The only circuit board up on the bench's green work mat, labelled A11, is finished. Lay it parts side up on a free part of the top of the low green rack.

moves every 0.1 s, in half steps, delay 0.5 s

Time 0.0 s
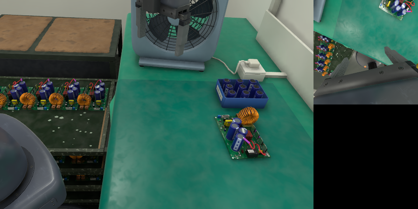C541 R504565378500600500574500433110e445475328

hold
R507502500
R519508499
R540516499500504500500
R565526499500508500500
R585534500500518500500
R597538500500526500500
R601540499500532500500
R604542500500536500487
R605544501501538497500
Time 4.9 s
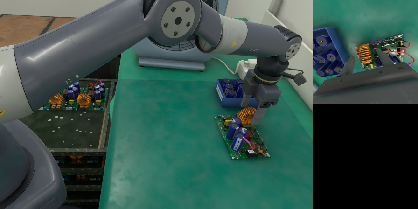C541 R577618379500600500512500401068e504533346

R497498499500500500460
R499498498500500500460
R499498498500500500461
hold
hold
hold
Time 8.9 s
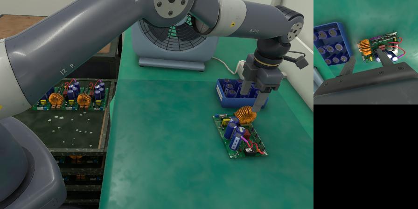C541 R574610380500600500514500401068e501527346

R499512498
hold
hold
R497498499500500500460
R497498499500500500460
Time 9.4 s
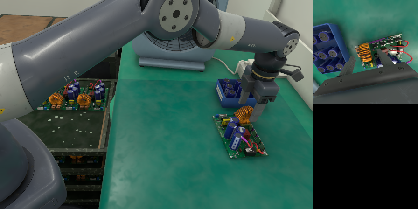C541 R575618380500600500514500401068e503532347

R500498500500500500460
R500498500500500500460
R499500498500500500460
R499498498500500500460
R499498498
hold
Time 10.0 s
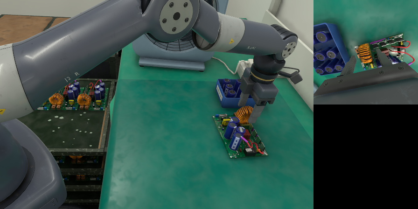C541 R575619380500600500514500401055e503532347

hold
hold
R497484499
R493466500
R476444504
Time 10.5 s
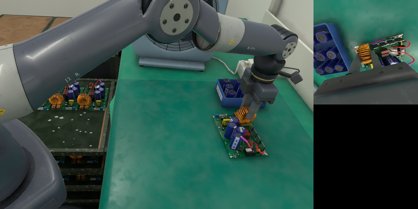C541 R575619380500600500514500401031e503532347

R453430510
R425440517499496498500
R401460521498492501500
R389480522498488501500
R389490525498484501500
R386494524498480501500
R388496523498476501500
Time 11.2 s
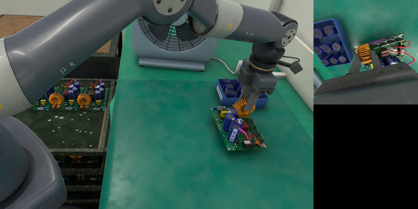C541 R568608382500600501514500401031e495517346

R389494522498470501500
R389494525499466503500
R390496524499466503500
R389496522498466501500
R389494522498466501500
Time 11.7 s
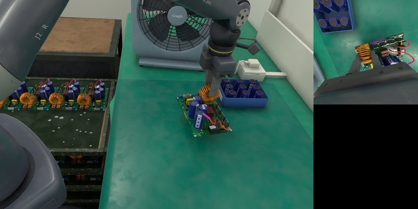C541 R539605389501600500528500404031e478499348

R390494524498466501500
R390496524498466501500
R389496522498466501500
R392496523498466501500
R389496525500464500500
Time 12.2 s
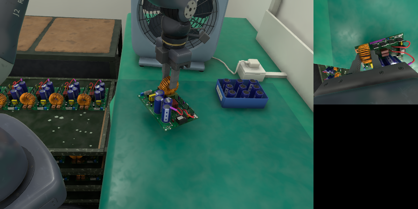C541 R506605396500600500559500419031e463489350

R390496524500466500500
R392496523498466501500
R392496523498466501500
R392496523498466501500
R390500524500466500500
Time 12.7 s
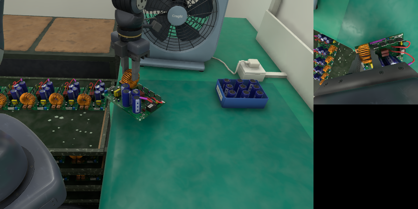C541 R479605402500600500580500440031e448484353

R393508524500466500500
R395520523500466500500
R396530522498468501500
R403542520498474501500
R413554521500480500500
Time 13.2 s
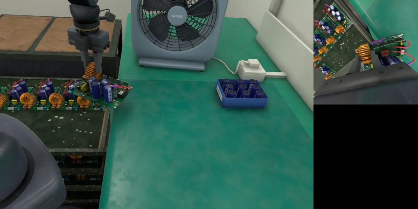C541 R446605410500600500596500472031e434483355

R420572518500482500500
R434584516499486498500
R450596512499492498500
R462600509
R476604504500500500500
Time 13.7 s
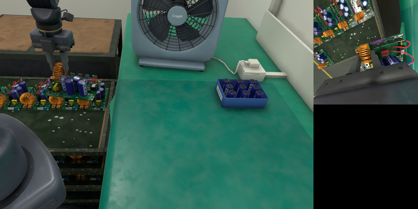C541 R421613415499600500600501497031e422489365

R485606503
R494598499
R499586498
R502566499
R503552498
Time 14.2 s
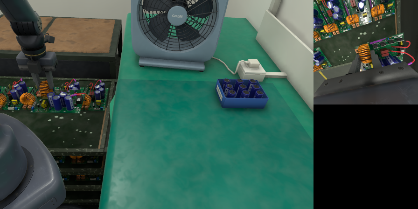C541 R406639419500600500600500506031e412507382

R503536498
R502522499
R501508497
R501500497
hold
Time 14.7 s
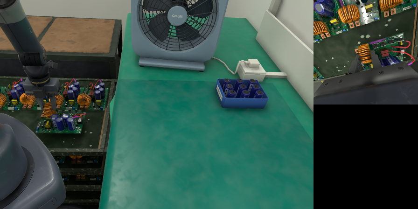C541 R404663419499600500600501506031e410525393

hold
hold
hold
hold
R503496498
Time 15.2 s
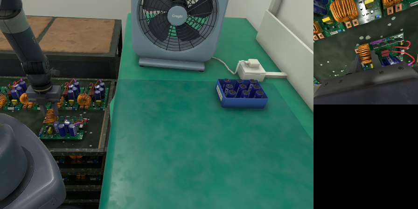C541 R404668419499600500600501506031e409529394

hold
R502496499499500498500
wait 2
R501500497
R501504497
R501508497
R502508499
R502508499
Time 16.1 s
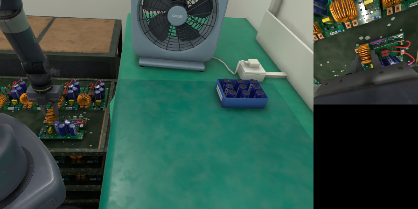C541 R405668419500600500600500506031e409529394

R501506497
R502496499
R501494497
hold
hold
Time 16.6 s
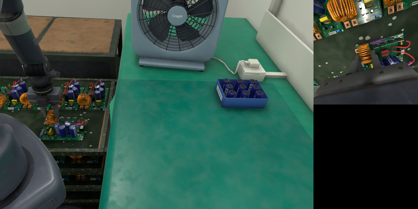C541 R405671419500600500600500505031e409531395

R500496500
hold
R502496499499500498515
R501498497500500500500
hold
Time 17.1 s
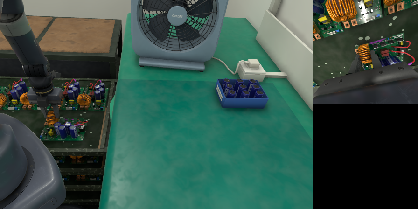C541 R405670419500600500600500506031e409531395

hold
hold
R501494497
R501484497502500499514
R500466500
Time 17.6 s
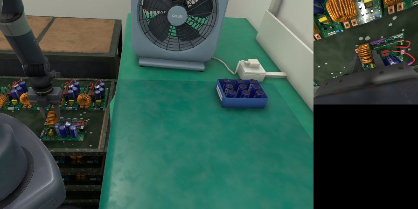C541 R405670419500600500600500505046e409531395

R500446500500500500534
R500426500
R502412499500500500530
R502412499
R500424500
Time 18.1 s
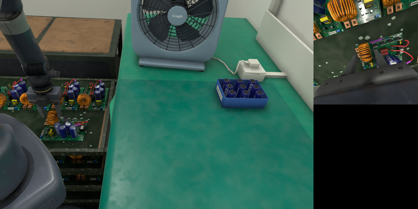C541 R405667419500600500600500505060e409528394

R500444500
R501462497
R501478497
hold
hold
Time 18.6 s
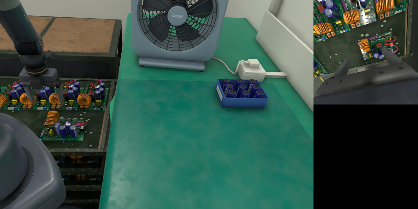C541 R405646419500600500600500505098e411511385

hold
hold
hold
hold
hold
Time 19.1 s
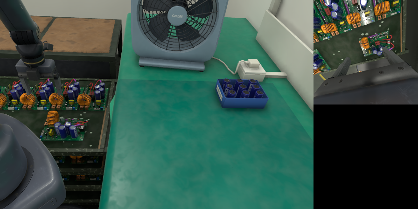C541 R405641419500600500600500505098e411507382

hold
hold
hold
hold
hold
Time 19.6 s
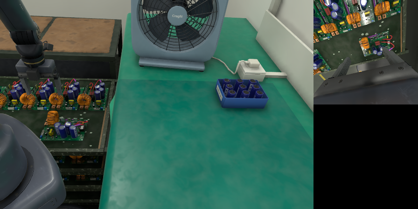C541 R405641419500600500600500505098e411507382

hold
hold
hold
hold
hold
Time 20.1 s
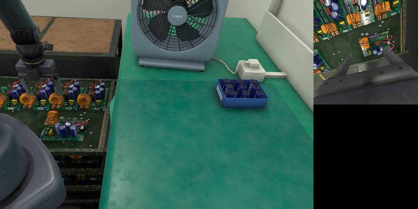C541 R405641419500600500600500505098e411507382

done
